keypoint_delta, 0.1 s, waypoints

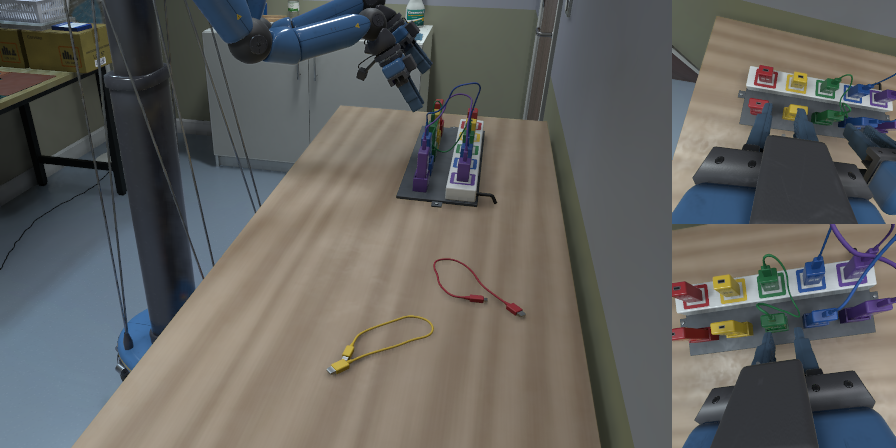R 204 471 1506, 53 83 -16, -21 -5 -98, 30. L 241 414 1661, 66 73 -18, -25 -1 -97, 34. Base. Camera 1478, 0 48 88, 100 0 0

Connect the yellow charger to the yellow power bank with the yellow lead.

R475504430462522484478502476 L501500500499501500499501500 B500500500
